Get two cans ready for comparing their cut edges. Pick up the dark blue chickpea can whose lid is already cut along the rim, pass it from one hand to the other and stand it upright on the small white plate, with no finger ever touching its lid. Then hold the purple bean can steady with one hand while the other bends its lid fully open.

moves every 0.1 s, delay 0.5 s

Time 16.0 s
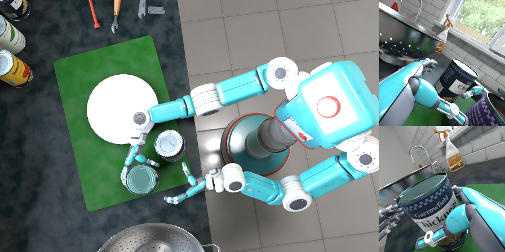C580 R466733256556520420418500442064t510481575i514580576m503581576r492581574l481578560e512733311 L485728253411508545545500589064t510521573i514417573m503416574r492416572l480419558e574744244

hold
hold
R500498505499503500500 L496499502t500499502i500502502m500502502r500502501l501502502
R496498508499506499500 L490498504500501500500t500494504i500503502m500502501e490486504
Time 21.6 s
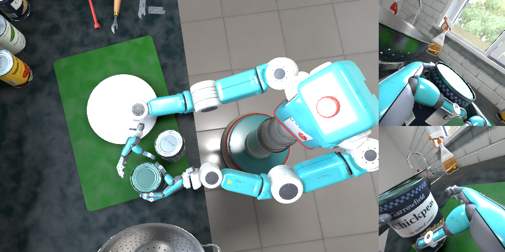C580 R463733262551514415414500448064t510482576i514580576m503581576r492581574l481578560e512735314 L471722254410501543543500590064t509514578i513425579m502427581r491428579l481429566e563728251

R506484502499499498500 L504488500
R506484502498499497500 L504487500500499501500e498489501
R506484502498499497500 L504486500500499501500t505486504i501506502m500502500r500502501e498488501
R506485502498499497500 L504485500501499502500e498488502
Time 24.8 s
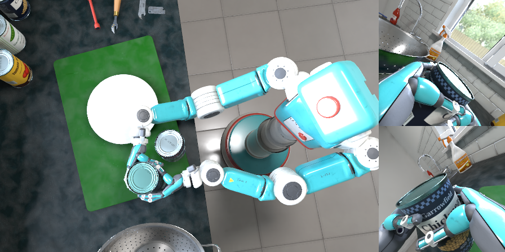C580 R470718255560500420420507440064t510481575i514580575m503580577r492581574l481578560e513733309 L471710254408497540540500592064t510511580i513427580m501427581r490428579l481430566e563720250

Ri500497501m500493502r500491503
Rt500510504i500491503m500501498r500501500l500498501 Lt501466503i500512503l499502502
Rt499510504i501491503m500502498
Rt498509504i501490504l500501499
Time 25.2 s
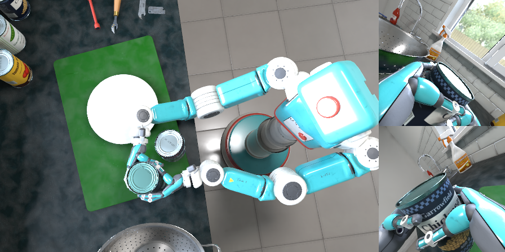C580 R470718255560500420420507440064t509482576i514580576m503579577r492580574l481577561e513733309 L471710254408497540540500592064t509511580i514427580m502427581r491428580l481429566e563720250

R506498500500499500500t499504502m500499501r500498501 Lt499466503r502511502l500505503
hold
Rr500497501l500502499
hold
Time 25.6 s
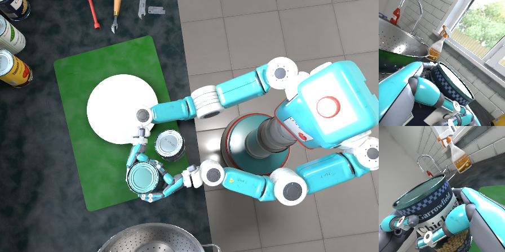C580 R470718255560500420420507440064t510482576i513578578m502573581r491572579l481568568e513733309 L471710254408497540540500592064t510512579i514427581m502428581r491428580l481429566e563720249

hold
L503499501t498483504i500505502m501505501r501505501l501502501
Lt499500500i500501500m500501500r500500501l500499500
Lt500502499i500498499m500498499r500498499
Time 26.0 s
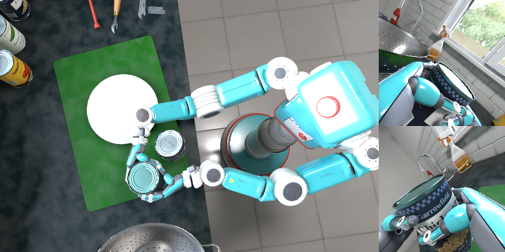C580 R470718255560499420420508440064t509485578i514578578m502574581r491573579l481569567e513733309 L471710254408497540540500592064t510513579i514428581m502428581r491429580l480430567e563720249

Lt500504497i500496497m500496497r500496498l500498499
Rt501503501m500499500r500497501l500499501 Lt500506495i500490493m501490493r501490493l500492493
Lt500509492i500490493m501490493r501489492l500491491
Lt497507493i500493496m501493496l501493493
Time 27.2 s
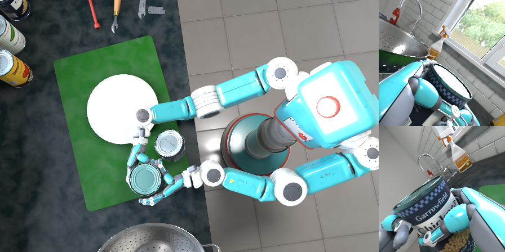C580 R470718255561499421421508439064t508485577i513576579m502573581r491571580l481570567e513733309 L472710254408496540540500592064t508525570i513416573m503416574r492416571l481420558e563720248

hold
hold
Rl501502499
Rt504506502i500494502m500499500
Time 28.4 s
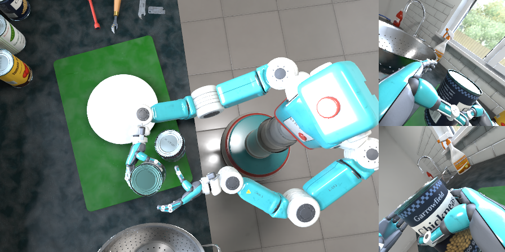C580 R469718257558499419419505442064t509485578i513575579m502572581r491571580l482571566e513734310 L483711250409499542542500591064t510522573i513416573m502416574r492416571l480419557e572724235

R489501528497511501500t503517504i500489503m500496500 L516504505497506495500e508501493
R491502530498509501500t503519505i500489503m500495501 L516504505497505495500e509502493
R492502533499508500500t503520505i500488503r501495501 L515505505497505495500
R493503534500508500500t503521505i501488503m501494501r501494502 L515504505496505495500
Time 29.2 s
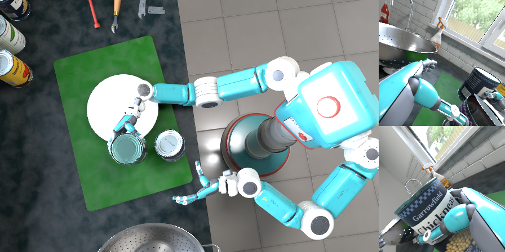C580 R456719277531489406405496469064t509486578i513575580m502572581r491571580l482570566e514741319 L495715254418516554555501583064t510522573i513416573m502416574r492416571l480419557e580724227

R495505528500507500500 L513503504498504496500
R497507524500506500500i500487503l500497502 L507501502
R498508520500505500500t502525505i500487503l500499501
R499510517500505500500
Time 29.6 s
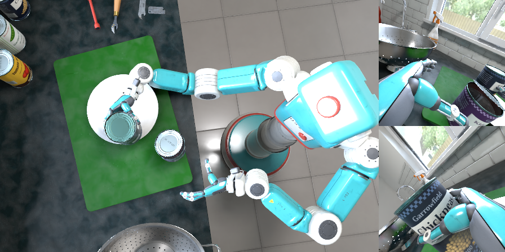C580 R452720291520489403402497480064t509486578i513574580m502571581r491571580l481571566e514742326 L500717257424525560562501578064t510522573i513416573m502416574r492416571l480419557e583722224

R500507512
R502503506t500525505i501488503r501493502l500498501
hold
hold
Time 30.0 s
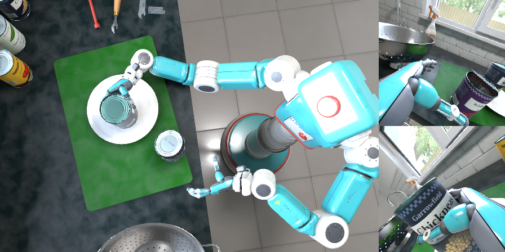C580 R448723304510489401401497490064t510486579i513574580m502571581r491570580l481570567e514741332 L505719258428531563566500575064t510522573i513416573m502416574r492416571l480419557e586720222

Rt501524505i501488503m501492501l501500500
hold
hold
Ri501489503l499498501
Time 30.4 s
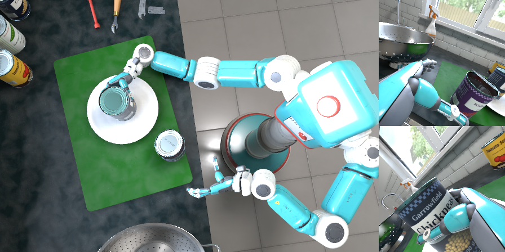C580 R447727309506489401400497495064t510486579i513574580m502571581r491570580l481570567e515741334 L505719258428531563566500575064t510522573i513416573m502416574r492416571l480419557e586720222

L501499501
hold
hold
Rt501523505i501490503l500501500 L502500500
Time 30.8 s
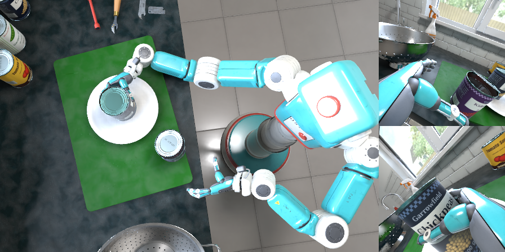C580 R447727309506489401400497494064t509486579i513574580m502571581r491570580l482570567e515741334 L505719258428531563566500575064t510522573i513416573m502416574r492416571l480419557e586720222

hold
Ri501490502r501492502l500499501
Rl500496502 L502499500
R503502500
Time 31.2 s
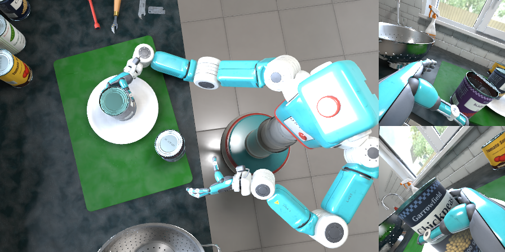C580 R447727309506489401400497494064t509486579i513574580m502571581r491570580l481569567e515741334 L504719258428531563566500575064t510522573i513416573m502416574r492416571l480419557e586720222

R504505501
R504505501i500491502m501490501r502491502l500499500
R503503501t501517504i500494502m501493501r501493501
R503501500t500504502i500498501m500498501r500498501l500500501
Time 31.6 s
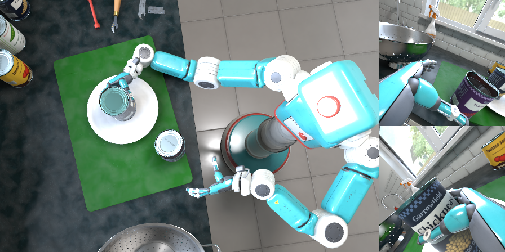C580 R447727309506489401400497494064t509486579i513574580m502571581r491571580l481571566e515741334 L504719258428531563566500575064t510522573i513416573m502416574r492416571l480419557e586720222

R503500500500501500500t500498499i500501499m500501499r500501499l500501500
Rt499496497i500502498m500503498r500503498l500503498
Rt500496497i500505497m500505496r500506496l501503498
Rt502491493i500512492m500511492r501514490l499510491
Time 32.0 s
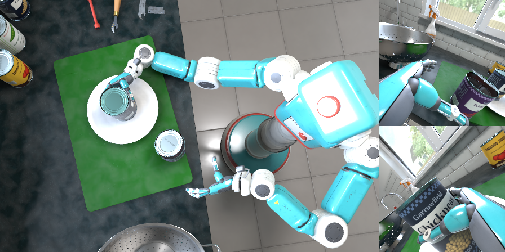C580 R447729309506489401400497494064t509486579i514572580m502572581r491571581l481569567e515742334 L504719258428531563566500575064t510522573i513416573m502416574r492416571l480419557e586720222

Rt499492492i500509495m501509494r501511493l499508492
Rt500495495l500505495
Rt500498498r500501499l500503497
hold
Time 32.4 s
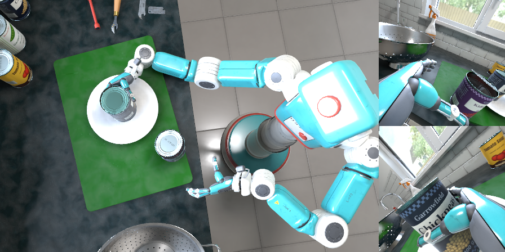C580 R447730310505489401400496495064t508484577i513574579m502574581r491573579l481571566e515742334 L504719258428531563566500575064t510522573i513416573m502416574r492416571l480419557e586720222

hold
hold
R503499501
R503497512
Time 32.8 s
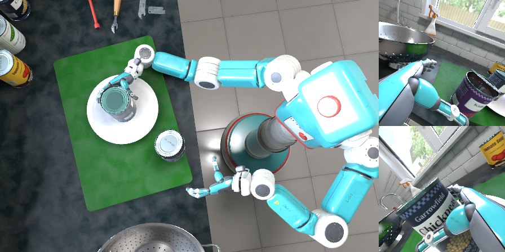C580 R447730310505489401400496495064t509477571i514584573m503584574r492585571l481578560e515742334 L504719258428531563566500575064t510522573i513416573m502416574r492416571l480419557e586720222

R503494524501501500500
R506491529502502500500
R510490526503502500500
R521486520503502500500
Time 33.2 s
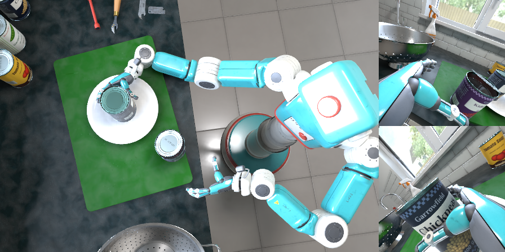C580 R447730310505489401400496495064t510477572i514584573m503584574r492585571l480581557e515742334 L504719258428531563566500575064t510522573i513416573m502416574r492416571l480419557e586720222

R532483514503502499500
R541482509503502499500
R543484504504503500500
R539490493504503500500
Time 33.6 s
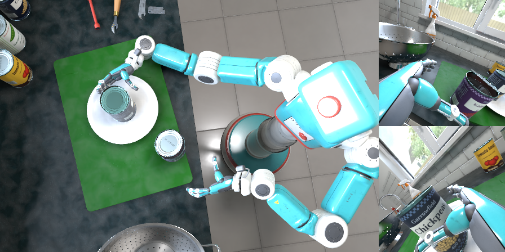C580 R447728318504490401400497497064t510477572i514584573m503584574r492585571l480581557e515740338 L504719258428531563566500575064t510522573i513416573m502416574r492416571l480419557e586720222

R533497483503502500500
R527505473503501500500
R523510466503502500500
R522512463503502500500
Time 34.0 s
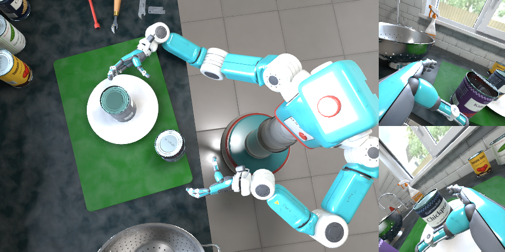C580 R458722324500495400400498500064t510477572i514584573m503584574r492585571l480581557e522748343 L504719258428531563566500575064t510522573i513416573m502416574r492416571l480419557e586720222

R521513462503502500500
R521514462503502499500
R520514462503502499500
R520513463503502500500e517511477
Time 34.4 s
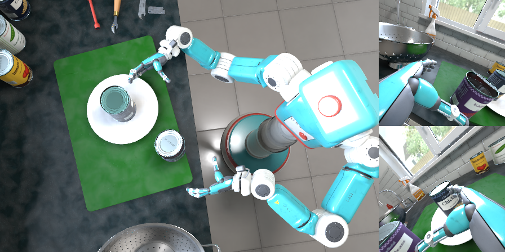C580 R472721318497500400400499503064t510477572i514584573m503584574r492585571l480581557e530757342 L504719258428531563566500575064t510522573i513416573m502416574r492416571l480419557e586720222

R519512465503502500500e516509481
R513507478e510505490
R506503492
hold
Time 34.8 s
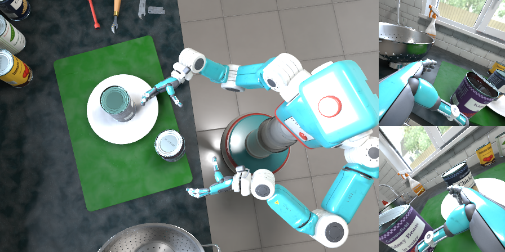C580 R480727302493504400400500507064t510477572i514584573m503584574r492585571l480581557e538764336 L504719258428531563566500575064t510522573i513416573m502416574r492416571l480419557e586720222

hold
R501499501
hold
hold
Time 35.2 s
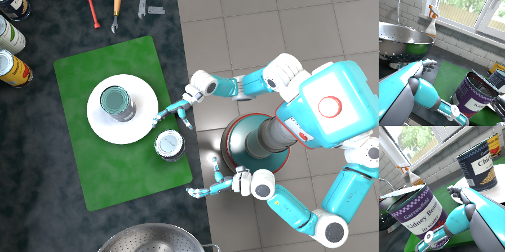C580 R486732289490508401400500510064t510477572i514584573m503584574r492585571l480581557e545768329 L504719258428530563566500575064t510522573i513416573m502416574r492416571l480419557e585720223

R503499501
hold
R502499500
hold
hold
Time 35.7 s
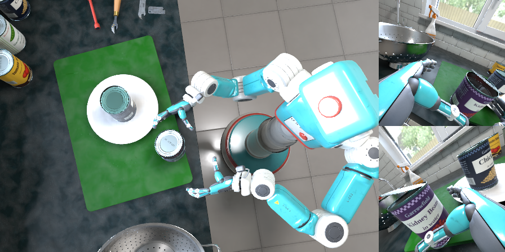C580 R486732289491508401400500509064t510477572i514584573m503584574r492585571l480581557e545768329 L504719258428531563566500575064t510522573i513416573m502416574r492416571l480419557e585720223

hold
Lt503498501i501500499
Lt522484505i502497497m500497500r500499500
Lt539463501i503493494m500492499r499497499l499500500
Lt540443489i503492494m500488497r498492496l496499499
Lt519434476i502492493m501486494r497491494l495499499
Lt492442474r498494496l495499499
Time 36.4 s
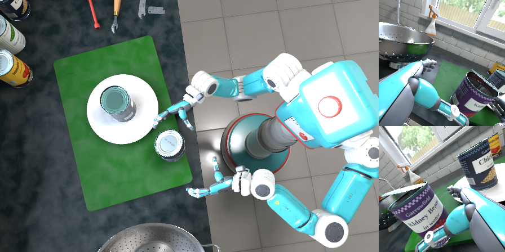C580 R487732289491508401400500509064t510477572i514584573m503584574r492585571l480581557e545768329 L504719258428531563566500575064t510522573i513416573m502416574r492416571l480419557e585720223

Lt483463482r499497497l497499499
Lt487485493i501501500m500501500
Lt494500504i501506506m500517512r500506505l499501500
Lt493507510i502510509m500553512r502536515l501514511
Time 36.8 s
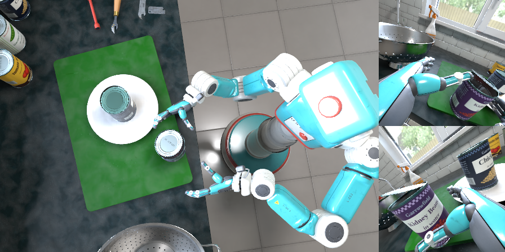C580 R487732289491508401400500509064t510477572i514584573m503584574r492585571l480581557e545768329 L504719258428531563566500575063t553480571i517408567m502405572r490410569l478419557e585720223

Lt488511512i501518513m500571486r504564499l507543510
Lt483512509i501514510m500554461r504561471l511555487
Lt487507505r502535461l509542470
Li500505503l505514470
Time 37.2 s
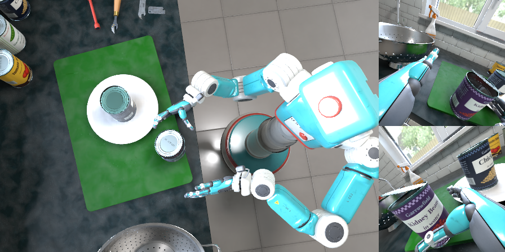C580 R487732289491508401400500509064t510477572i514584573m503584574r492585571l480581557e545768329 L504719258428531563566500575020t541433549i518406565m503400570r489405565l474418556e585720223

Lt497502500i500504502m500500495l502501486
Lt499502500r500499496
R501500495t500503502i500497501r500497502l501498502 Ll500500497
R499503486t500509506i500493504m500497501e497499500 Ll500499498
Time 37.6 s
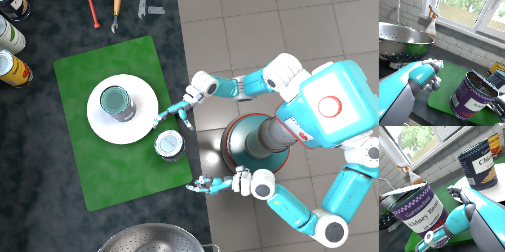C580 R487732289491508401400500509064t510477572i514584573m503584574r492585571l480581557e545768329 L504719258428531563566500575000t527445562i519423578m503474553r493474557l482471560e585720223

R497505481t500504503i500497502m500496503r500496502l501498502e496499499 Lt500501500
R497505480t500505503i500497502m500498501l500499501e495499495
R499502482t500497499i500501500m500499502r500499501e495498495
R500501484t500502501i500497501m500499500e495498495
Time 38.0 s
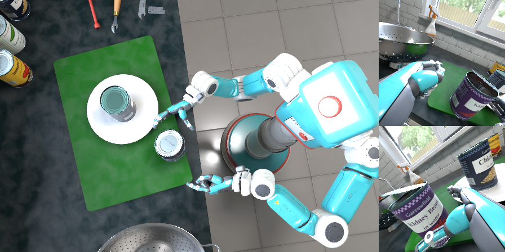C580 R487732288491508401400500509064t510477572i514584573m503584574r492585571l480581557e545768329 L504719258428531563566500575000t522448562i519427580m503474543r493475540l485476538e585720223

R500500485501501500500t501514505i500491504m500495502r500498502l500498502e496498491
R500499484500502500500t500499499i500501499m500500501r501500500l500500501e496499489
R500499484500502500500m500501500r500500499e496498491
R500499484500502500500t499493496i501504498r500501499e495498494
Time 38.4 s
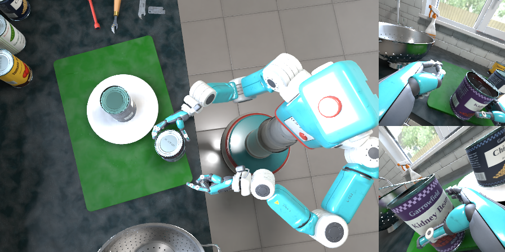C580 R485734281491508401400500509064t510484576i513579576m503581575r492581573l481578560e544768328 L504719258428531563566500575000t522449562i519427580m503474543r493475539l485475536e585720223

R501499485500502500500t500497499e494498495
R501499485500503501500i501500500l500501499e495498492
R500499484t500504502i500498501m500499500e496498489
R500499484500502500500t500507503i499496502m500498501r500495504l500499500e495497490
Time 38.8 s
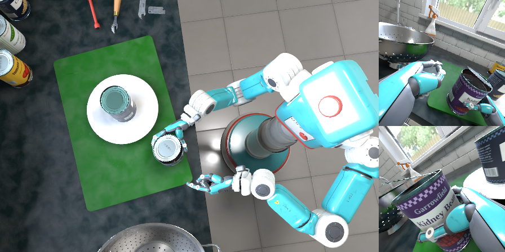C580 R484734274489508401401500511064t510486577i513578576m503579577r492580574l481578561e543767326 L504719258428531563566500575000t522449562i519427580m503474543r493475539l485475536e585720223

R501499487t500507503m500498501r500494504e495497493
R502500494500501500500i500496502m500498501e497498496
Rr500498501l500497503
Rm500498501r500498501
